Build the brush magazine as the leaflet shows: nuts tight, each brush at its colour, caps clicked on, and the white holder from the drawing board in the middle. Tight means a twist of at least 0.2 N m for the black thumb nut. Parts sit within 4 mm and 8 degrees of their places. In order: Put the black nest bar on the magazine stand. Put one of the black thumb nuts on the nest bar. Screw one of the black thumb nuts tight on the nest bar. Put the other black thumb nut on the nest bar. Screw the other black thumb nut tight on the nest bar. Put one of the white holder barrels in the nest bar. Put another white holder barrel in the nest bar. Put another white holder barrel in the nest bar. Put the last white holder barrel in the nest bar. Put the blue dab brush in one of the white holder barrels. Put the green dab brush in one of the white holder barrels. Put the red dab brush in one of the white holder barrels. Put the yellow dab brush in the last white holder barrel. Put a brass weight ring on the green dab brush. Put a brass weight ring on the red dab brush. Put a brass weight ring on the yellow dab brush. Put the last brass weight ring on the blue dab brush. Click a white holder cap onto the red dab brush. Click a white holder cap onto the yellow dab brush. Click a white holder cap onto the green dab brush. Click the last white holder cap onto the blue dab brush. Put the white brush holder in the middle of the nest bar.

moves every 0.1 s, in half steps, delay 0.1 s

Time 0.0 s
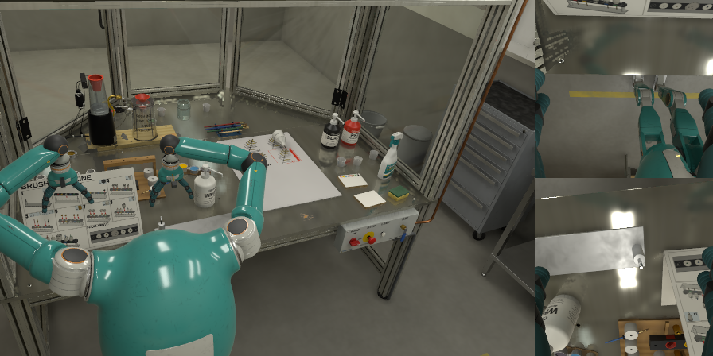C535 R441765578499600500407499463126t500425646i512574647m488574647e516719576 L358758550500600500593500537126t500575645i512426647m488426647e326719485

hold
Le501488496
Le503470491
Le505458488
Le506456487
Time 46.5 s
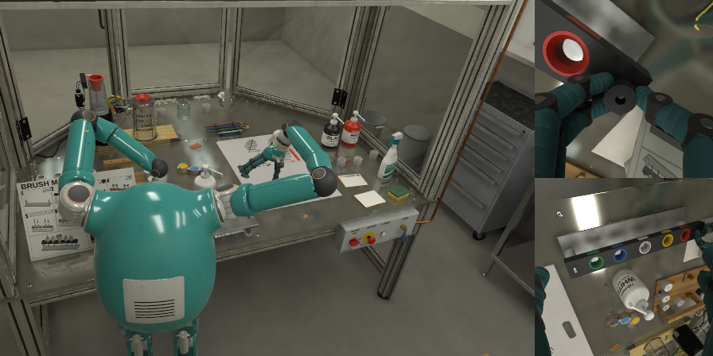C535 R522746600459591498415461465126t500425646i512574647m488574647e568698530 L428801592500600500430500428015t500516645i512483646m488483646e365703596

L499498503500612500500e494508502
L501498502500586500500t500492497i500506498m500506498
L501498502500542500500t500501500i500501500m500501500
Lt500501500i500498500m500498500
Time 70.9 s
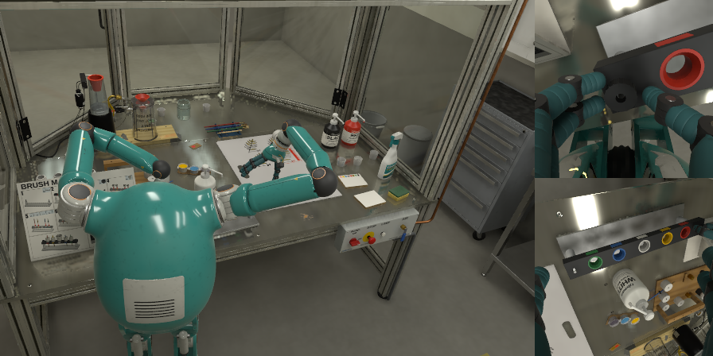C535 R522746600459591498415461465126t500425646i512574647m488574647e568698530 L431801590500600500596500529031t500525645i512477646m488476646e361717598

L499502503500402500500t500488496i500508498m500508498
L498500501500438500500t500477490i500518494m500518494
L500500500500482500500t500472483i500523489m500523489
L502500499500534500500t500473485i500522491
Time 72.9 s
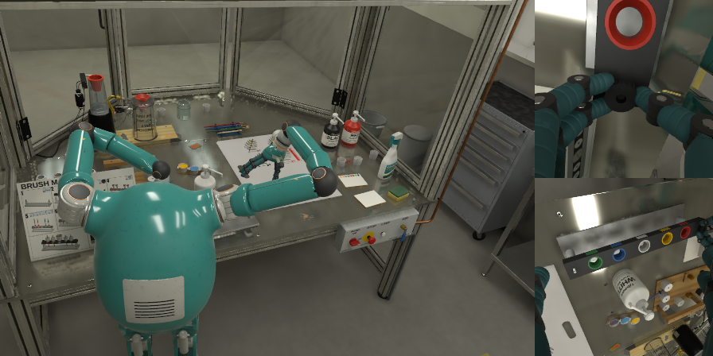C535 R522746600459591498415461465126t500425646i512574647m488574647e568698530 L431801589500600500552500415015t500516644i512484646m488484646e361718598

L500500500500528500500t500472485i500522490m500521490
L500500500500554500500t500477489i500518493m500517493
L498500501500564500500t500481491i500515494m500514494
L500500500500562500500
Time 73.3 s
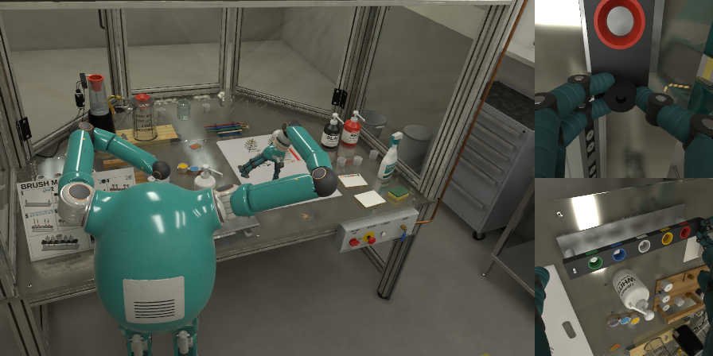C535 R522746600459591498415461465126t500425646i512574647m488574647e568698530 L430802589500600500528500404015t500516644i512484645m488484645e361718598

L500500500498538501500
hold
L500500500500502500500t500479491i500516494m500516494
Lt500476488i500519492m500518492
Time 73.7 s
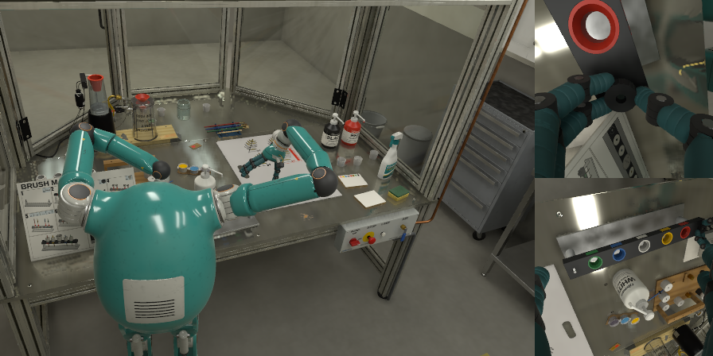C535 R522746600459591498415461465126t500425646i512574647m488574647e568698530 L430802589499600500505500400015t500516644i512484645m488484645e361718599

Lt500474486i500521491m500520491
L500500500500504500500t500472485i500522490m500522490
L500500500500528500500t500477489i500518493m500517493
L500500500500552500500t500478489i500517493e500494500
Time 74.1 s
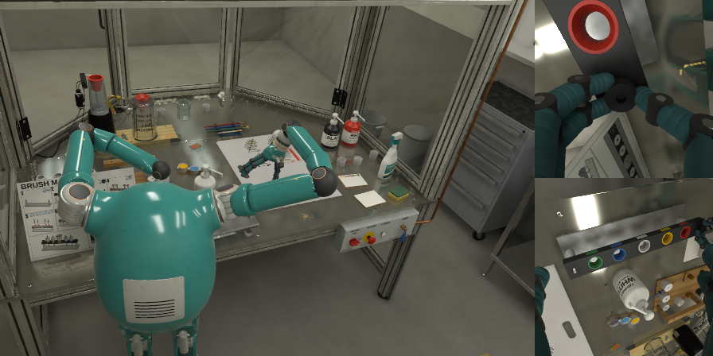C535 R522746600459591498415461465126t500425646i512574647m488574647e568698530 L430802589499600500501500400014t500516644i512484645m488484645e361718598

L499500503500564500500t500479490m500516493
L499500503498562501500t500481491i500515494m500515494
L501500502498538501500t500480490i500516493
L500500500500514500500t500476488i500519492m500518492
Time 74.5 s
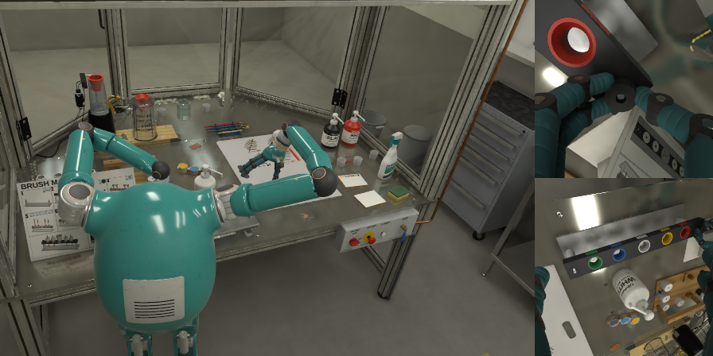C535 R522746600459591498415461465126t500425646i512574647m488574647e568698530 L430801589499600500459499409015t500516644i512484645m488484645e360718598

Lt500479490i500516494m500516494
Lt500477488i500519492m500518492
L501500502500504500500t500472485i500522490m500521490
L501500502500528500500
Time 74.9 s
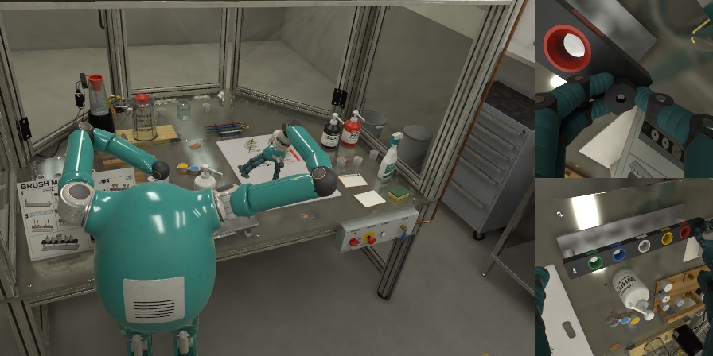C535 R522746600459591498415461465126t500425646i512574647m488574647e568698530 L430802589499600500456500410015t500516644i512484645m488484646e360718598

L501500502500552500500
L501500502500564500500
L501500502500562500500
L501500502500540500500e500494500
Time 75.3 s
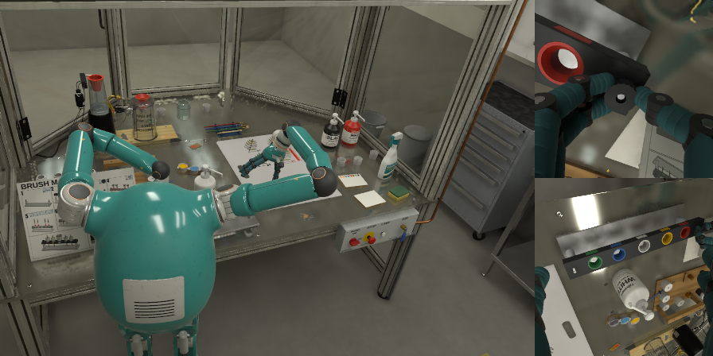C535 R522746600459591498415461465126t500425646i512574647m488574647e568698530 L430802589499600500430500428014t500516644i512484645m488484645e360718598

hold
hold
hold
Lt500485494i500511496m500511496
L500498500500492500500t500501500i500501500m500501500
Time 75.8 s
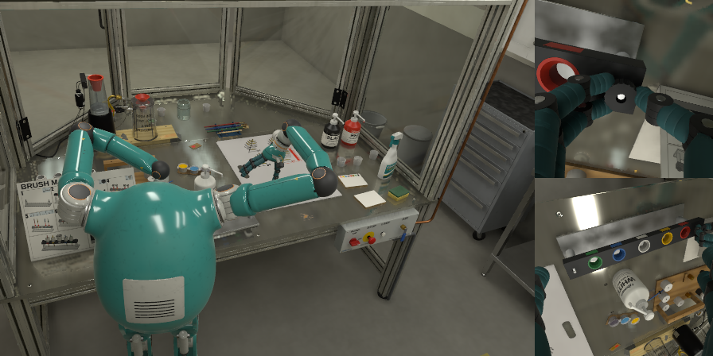C535 R522746600459591498415461465126t500425646i512574647m488574647e568698530 L430802590500600500419500442014t500516644i512484645m488485645e360718598

L502498499500452500500t500502500i500499500m500499500
L502500499500412500500t500502500i500498500m500497500
L502500499500396500500t500502500i500496500m500497500
L502500499500392500500t500496499i500503500m500502500e504496501
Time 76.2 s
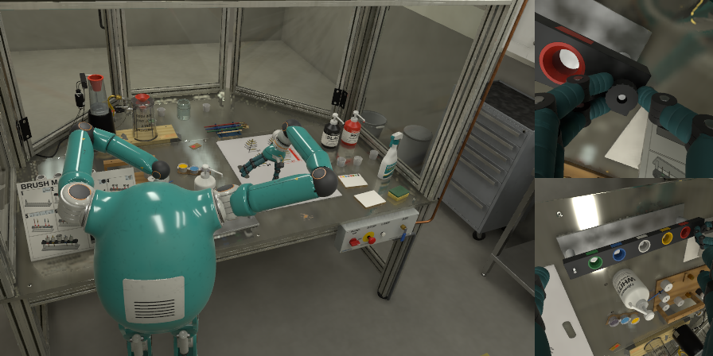C535 R522746600459591498415461465126t500425646i512574647m488574647e568698530 L430801589500600500452500412021t500520645i512482646m488481646e360718598

L502502499500390500500t500494498m500505499
L502500499500398500500t500494498i500505499
L500500500500436500500t500494498i500504499m500505499
L500500500498480501500t500493498i500505499m500506499
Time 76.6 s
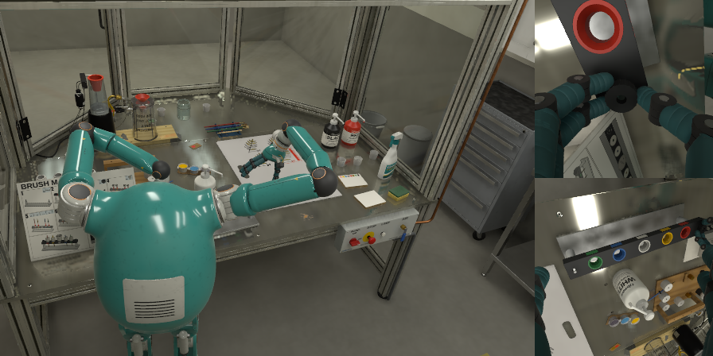C535 R522746600459591498415461465126t500425646i512574647m488574647e568698530 L431801589500600500525500403018t500518644i512483646m488482646e361718599

L499500498498520501500t500492498
L499500498500546500500t500491497i500506498m500507498
L498502501500558500500t500490497i500508498m500508498e502496499
L498502501500556500500t500490496i500509497m500509497
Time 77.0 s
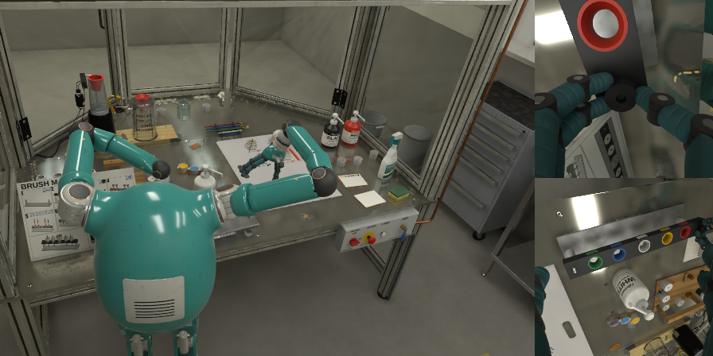C535 R522746600459591498415461465126t500425646i512574647m488574647e568698530 L430801589500600500506500400017t500517645i512483646m488483646e361718599

L500500500500536500500t500489496i500510497
Lt500488495m500509497
Lt500487495m500510497
Li500511496m500510496
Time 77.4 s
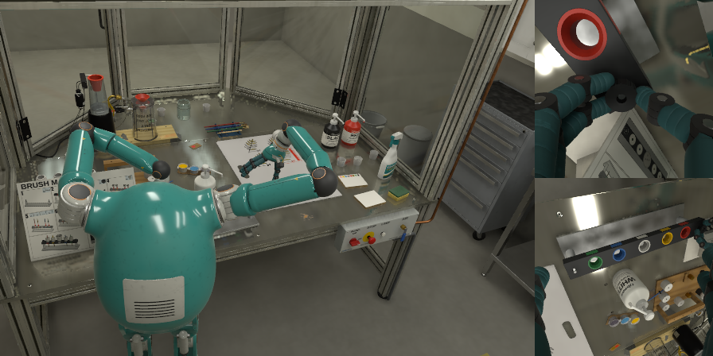C535 R522746600459591498415461465126t500425646i512574647m488574647e568698530 L430801589500600500485500401016t500517645i512484646m488484646e361718599

L500500500500504500500t500486494m500511496
L500502500500526500500t500485494i500512496
L498502501500548500500t500484493i500513495m500512495
L498502501500558500500t500483493
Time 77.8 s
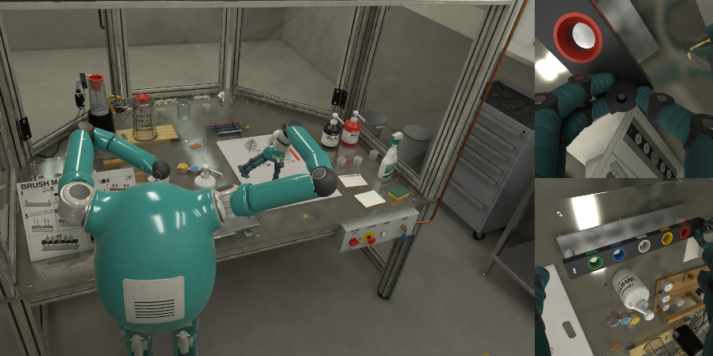C535 R522746600459591498415461465126t500425646i512574647m488574647e568698530 L430801589499600500468500405015t500517645i512484646m488484646e361718599

L498502501500556500500
L500502500500536500500t500482492i500514495m500513495
hold
Lt500480491i500515494m500515495
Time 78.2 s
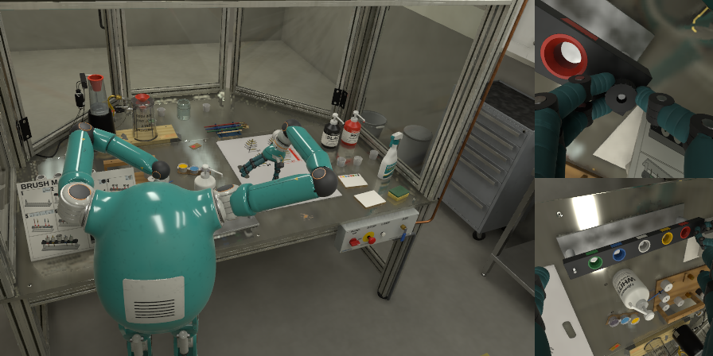C535 R522746600459591498415461465126t500425646i512574647m488574647e568698530 L430801589499600500444500417015t500517645i512484646m488484646e360718599

hold
L500502500500504500500t500479490i500517493m500516494
L500502500500526500500
L500502500500550500500t500477489i500518493m500517493e500496500
L499502503500562500500
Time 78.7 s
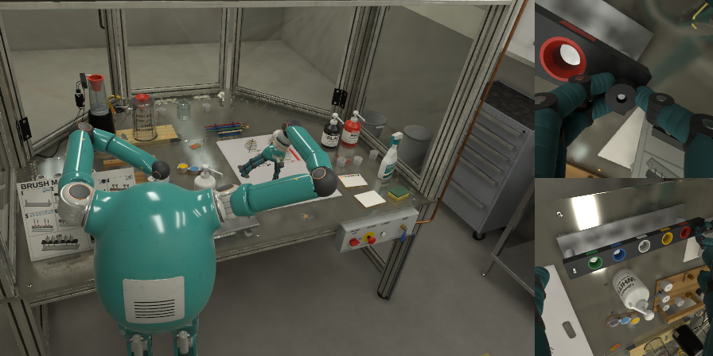C535 R522746600459591498415461465126t500425646i512574647m488574647e568698530 L430801589499600500433500425015t500516645i512485646m488485646e360718599

L501502502498560501500t500476488i500519492m500518492
L500502500498536501500
L500502500500514500500t500474486i500521491m500518492
hold
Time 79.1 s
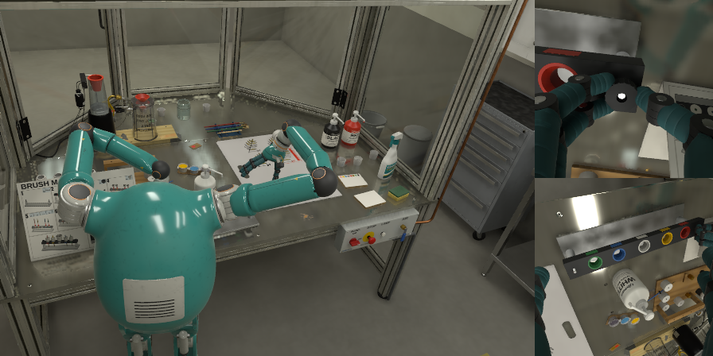C535 R522746600459591498415461465126t500425646i512574647m488574647e568698530 L430801590500600500413500451015t500517645i512484646m488485646e360718598

hold
L500502500500500500500t500486494i500511496m500510496
L502502499500492500500t500501500i500501500m500501500
L502502499500454500500t500502500i500499500m500499500
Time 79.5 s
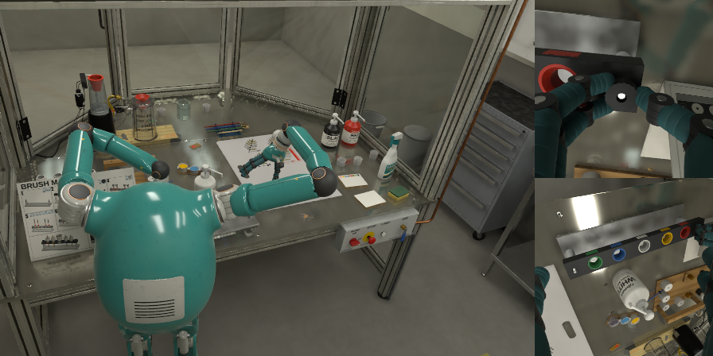C535 R522746600459591498415461465126t500425646i512574647m488574647e568698530 L430801590500600500413500451015t500517645i512484646m488485646e360718598

L501502497498414501500t500502500i500497500m500497500e504498501
L501502497498394501500t500503500i500496500m500496500
L500502500501388502500t500504500i500494500m500495500
L500502500501388502500t500504500i500494500m500495500
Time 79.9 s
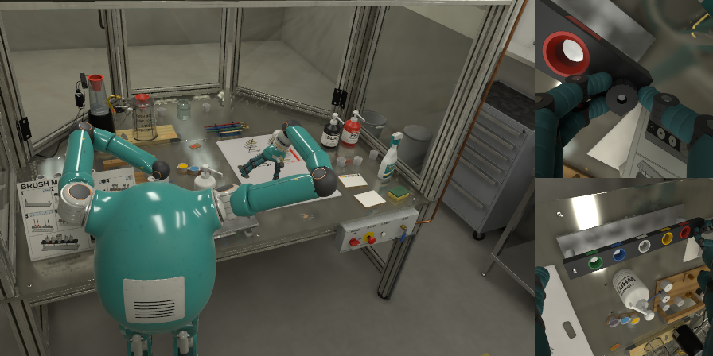C535 R522746600459591498415461465126t500425646i512574647m488574647e568698530 L430801589500600500468500405024t500521645i512481646m488480646e361718599

L502502499500396500500t500505501i500495501m500494501
L502502499500434500500t500504501i500495501m500495501
L500502500500474500500t500504501m500496501
Lt500500501i500496501
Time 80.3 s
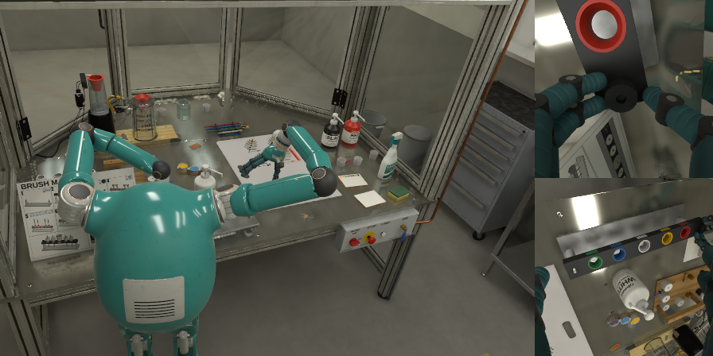C535 R522746600459591498415461465126t500425646i512574647m488574647e568698530 L431801589500600500517500401032t500526646i512477646m488476646e361718599

Lt500495500i500502501m500502501
Lt500487500i500510501m500510501
Lt500491497i500506499m500506499
Lt500481492i500514495m500515495
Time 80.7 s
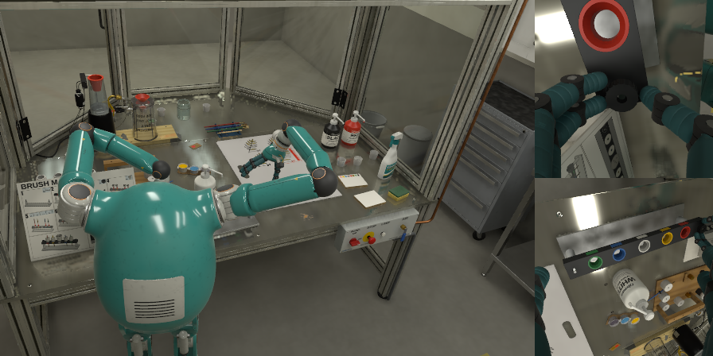C535 R522746600459591498415461465126t500425646i512574647m488574647e568698530 L431801589500600500518500402023t500521647i512481647m488481647e361718599

Lt500471485i500520491m500520491
Lt500469483i500522490m500522490
L499502503500504500500t500468483i500523490m500523490e502494499
L499502503500524500500i500522491e502492499
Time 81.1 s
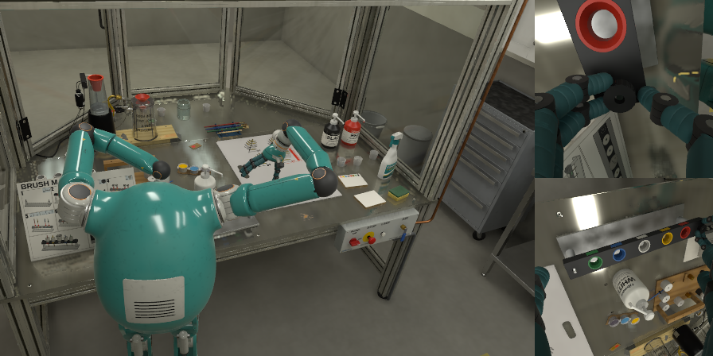C535 R522746600459591498415461465126t500425646i512574647m488574647e568698530 L431802589500600499517499401021t500521645i512483645m488482645e361718599

L497502503502548499500
L494502502503560501500
L492502502503560501500i500516493
L493502504503540501500
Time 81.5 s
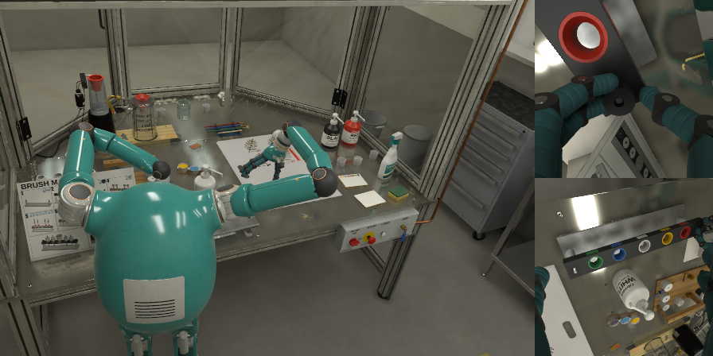C535 R522746600459591498415461465126t500425646i512574647m488574647e568698530 L431801589501600499482499402022t500523646i512489644m488479646e361718599

L491502505503520503500i500516492
Li500510495
hold
Li500500501m500527490
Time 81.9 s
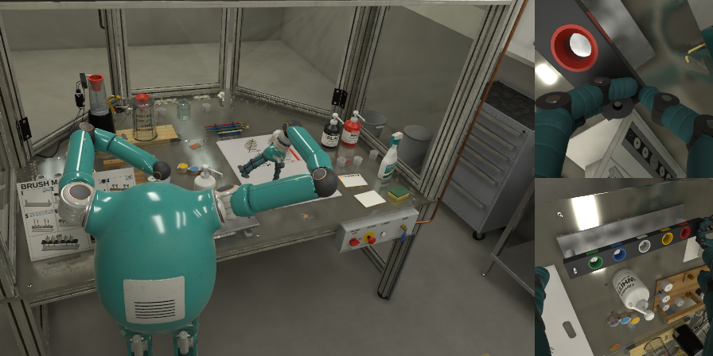C535 R523746600459591498415461465126t500425646i512574647m488574647e568698530 L432801588501600499476499403014t500522646i512503637m488478646e361718599

Lt500475489i500493504m500521494
Lt500491496i500481507m500508498
Lt500503499i500475508m500499500
Lt500504500i500475507m500497501
Lt500507501i500476505
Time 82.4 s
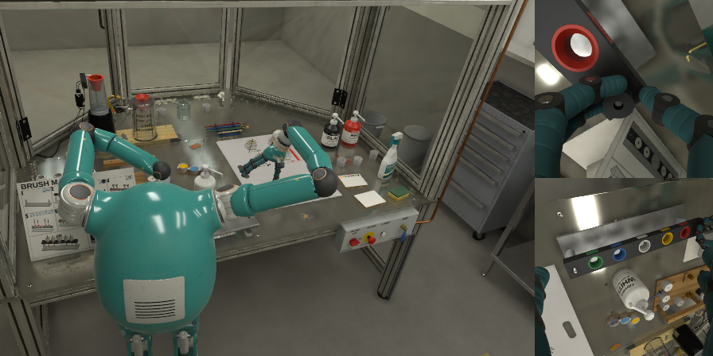C535 R522746600459591498415461465126t500425646i512574647m488574647e568698530 L431801589501600500474500403018t500520644i512492642m488477646e361718599

Li500474505m500497501
Li500476504
L497504503i500495501
hold
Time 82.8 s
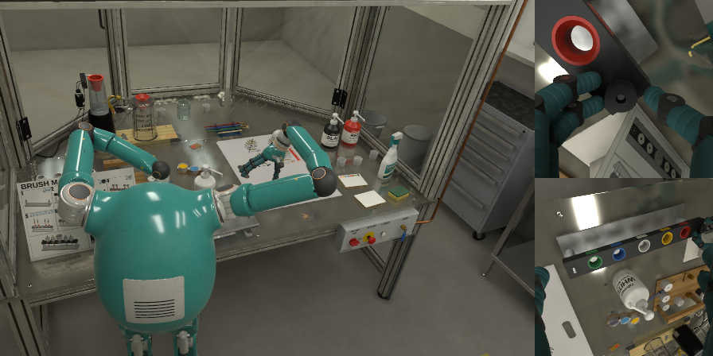C535 R522746600459591498415461465126t500425646i512574647m488574647e568698530 L430801589500600500473500404036t500526645i512470647m488475646e360718599

Li500501501
Li500502501
Li500503500
L499502498
L499488498i500503500
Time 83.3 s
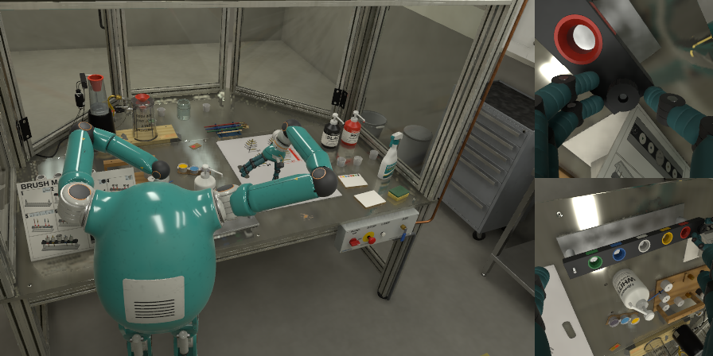C535 R522746600459591498415461465126t500425646i512574647m488574647e568698530 L430801590500600501474501404036t500526645i512472647m488475647e360718599

L497470499i500504500
L495452504498494501500m500501500
L490444507496486501500t500501500i500501500m500500499
L480450515492476502500i500499500
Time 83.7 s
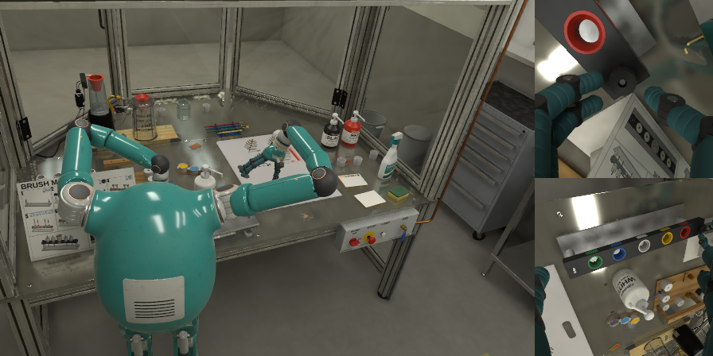C535 R522746600459591498415461465126t500425646i512574647m488574647e568698530 L429794590500600499477499403035t500526645i512475647m488474647e359714597

L473458519490468503500
L469462520490464503500
L471462520492462502500m500500501e471476482
L471464522491462505500e476476483
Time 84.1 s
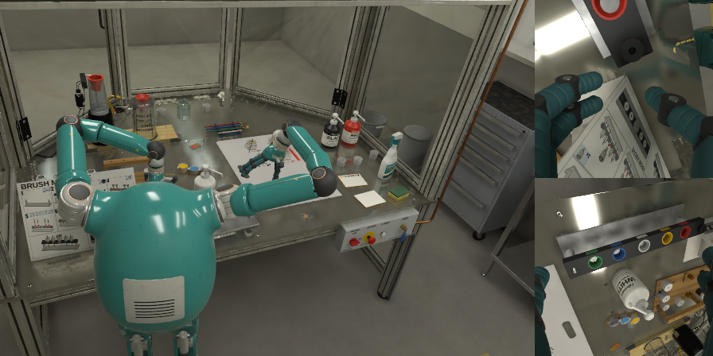C535 R522746600459591498415461465126t500425646i512574647m488574647e568698530 L423783594499600492505492400036t500527645i512474647m488474646e351708593

L469464522491464505500e478480484
L469464522492464507500e478482484
L469464520492464507500e482484485
L469462522492464507500e484480484
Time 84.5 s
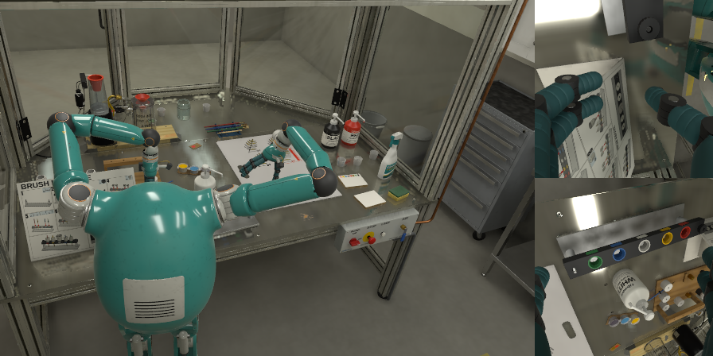C535 R522746600459591498415461465126t500425646i512574647m488574647e568698530 L416775599498599485532487406036t500527645i512474647m488474647e346704589

L471464522490464507500
L471464522490464509500
L469462522492464509500
L469464520493464511500
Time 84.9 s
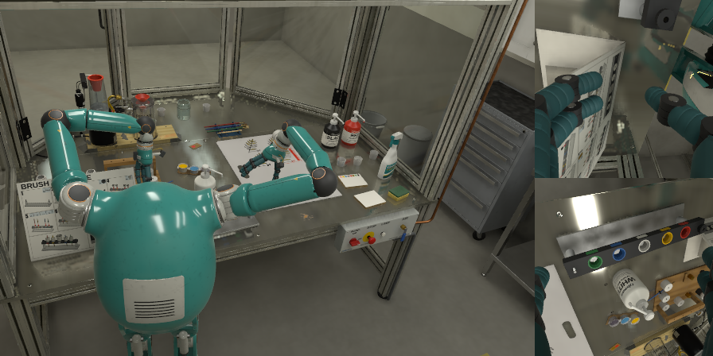C535 R522746600459591498415461465126t500425646i512574647m488574647e568698530 L409767604497597478557483420036t500527645i512474647m488474647e343700586

L469464520493464511500
L469464522493464511500
L469464522491466511500
L471464520492466513500
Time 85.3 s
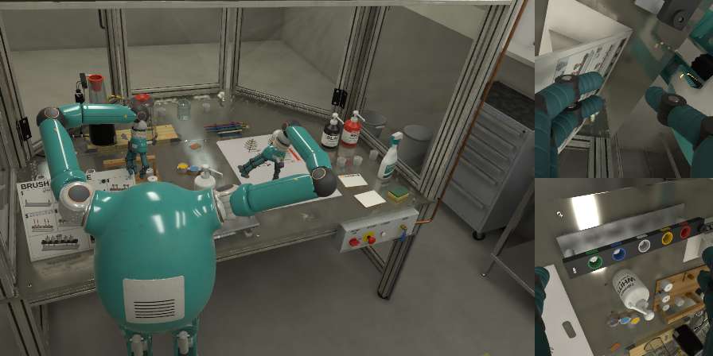C535 R522746600459591498415461465126t500425646i512574647m488574647e568698530 L403760608497596472576484437036t500527645i512474647m488474647e342698584

L471462520492466513500e506480492
L471464522492466513500e508480493
L471466522494466514500
L469472522494466514500
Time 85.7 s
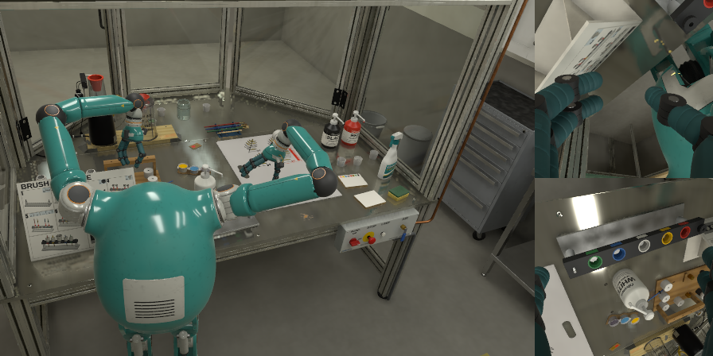C535 R522746600459591498415461465126t500425646i512574647m488574647e568698530 L396751612496593465592490463036t500527645i512474647m488474647e343693583

L471478520496466514500
L472492517500466515500
L472502517505466515500
L472514517506466513500
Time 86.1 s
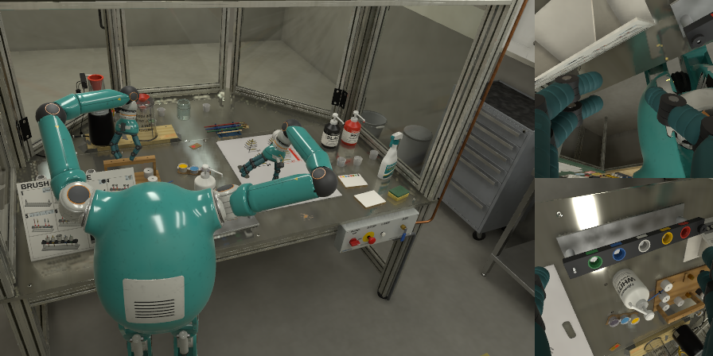C535 R522746600459591498415461465126t500425646i512574647m488574647e568698530 L389748617495593463599500489036t500527645i512474647m488474647e343692582

L472520517508466512500
L472522517510464512500
L474520519510464512500e490494488
L474520517510464512500
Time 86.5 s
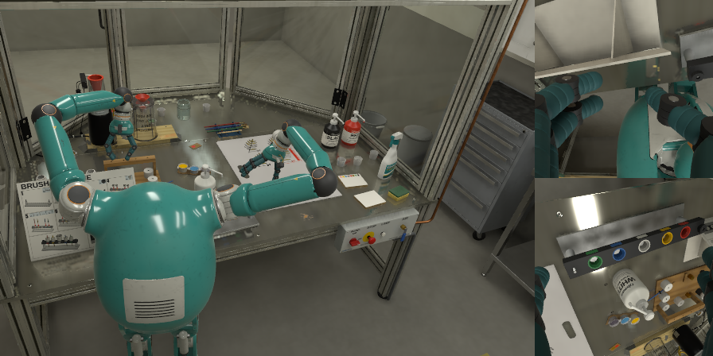C535 R522746600459591498415461465126t500425646i512574647m488574647e568698530 L383753621497595468598509516036t500527645i512474647m488474647e340692580

L474520517510466512500
L474522517509466510500
L474522517509464508500
L474520517509464508500
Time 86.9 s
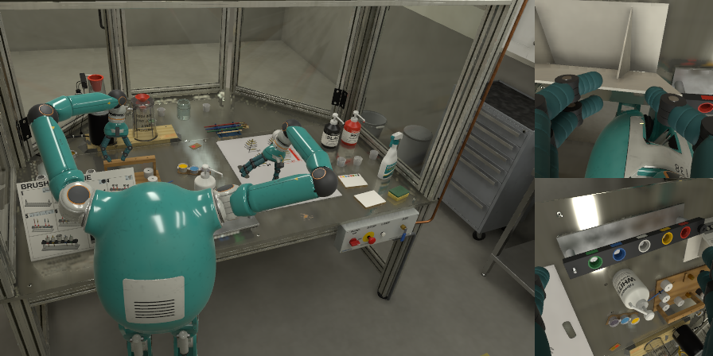C535 R522746600459591498415461465126t500425646i512574647m488574647e568698530 L378757624497596473591513539036t500527645i512474647m488474647e338692579

L474520517509464508500
L474520517509464508500
L472522517509464508500
L472522517509464508500
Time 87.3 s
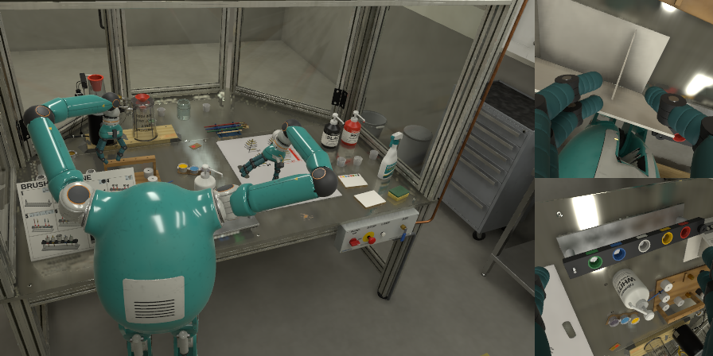C535 R522746600459591498415461465126t500425646i512574647m488574647e568698530 L372762628498598480574515566036t500527645i512474647m488474647e335693577

L474520517508464506500e494498494
L474520517508464506500
L474520517508462506500
L474522517508462506500
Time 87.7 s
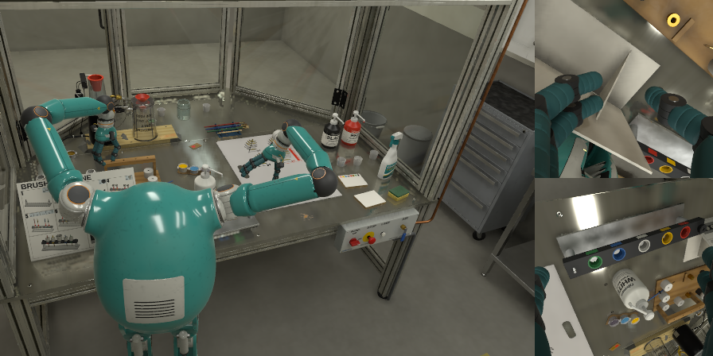C535 R522746600459591498415461465126t500425646i512574647m488574647e568698530 L366766632499599485552513585036t500527645i512474647m488474647e333693576

L472520517508464504500
L474520517509464503500
L474520517509464503500
L474520517507464502500
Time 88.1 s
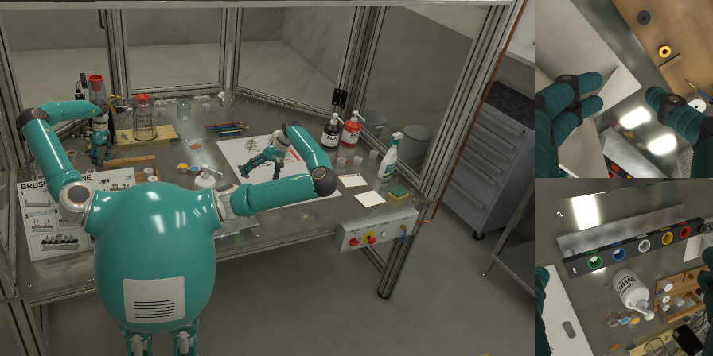C535 R522746600459591498415461465126t500425646i512574647m488574647e568698530 L360771636499600491526509596036t500527645i512474647m488474647e331695575

L474522517507462502500
L472522517509462501500
L474520517509464501500e495502497
L476518516506466500500e497502499
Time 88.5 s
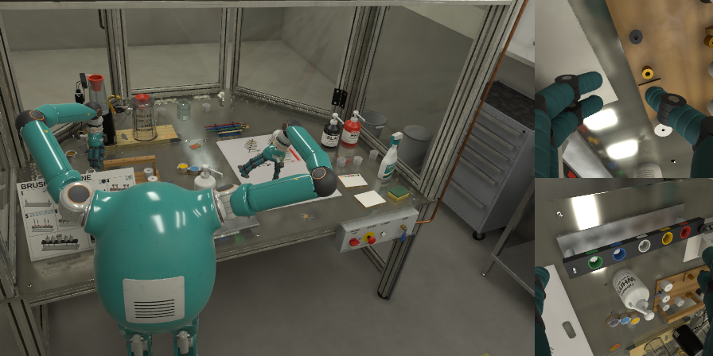C535 R522746600459591498415461465126t500425646i512574647m488574647e568698530 L354776640500600497498503600036t500527645i512474647m488474647e329696574

L481516514506472500500e497502499
L486512509504480501500
L491506505502488499500
L494502502502494499500
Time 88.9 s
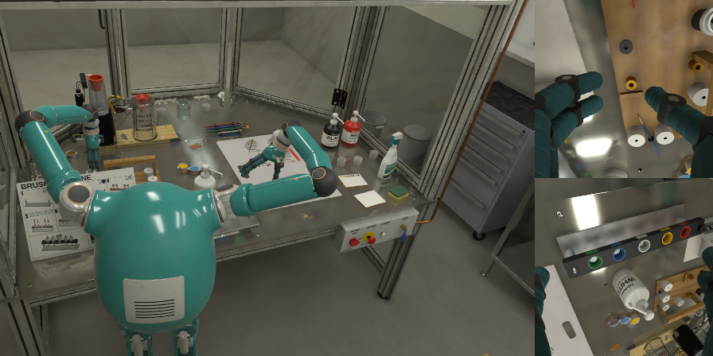C535 R522746600459591498415461465126t500425646i512574647m488574647e568698530 L351778642500600500482500598036t500527645i512474647m488474647e329697574

hold
hold
L501514502
L501532502
